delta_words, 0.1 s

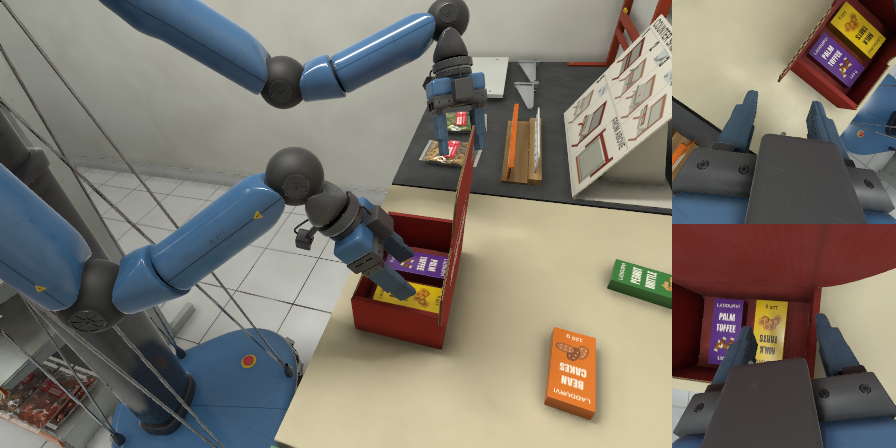R 49 449 419, 60 80 -6, -12 1 -99, 66. L 189 384 661, 6 86 -51, -99 0 -12, 56. Camera 573, -7 63 77, 99 12 0

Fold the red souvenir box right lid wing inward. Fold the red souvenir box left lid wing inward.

R left 14 up 14 near 20 ccw 9 tipright 1 L right 0
